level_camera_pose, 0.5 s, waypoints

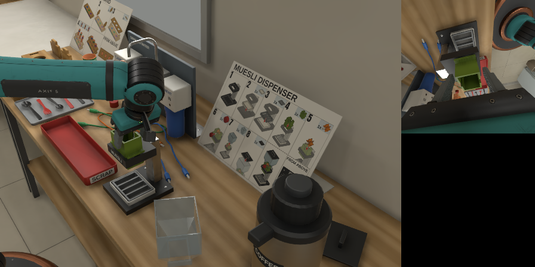R -184 624 869, -27 91 32, -78 -1 -62, 66. Base. Camera 835, 0 57 82, 100 0 0
R454656467473591532422499438066 B500500500

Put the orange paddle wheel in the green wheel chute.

R450642480474591532427503432066
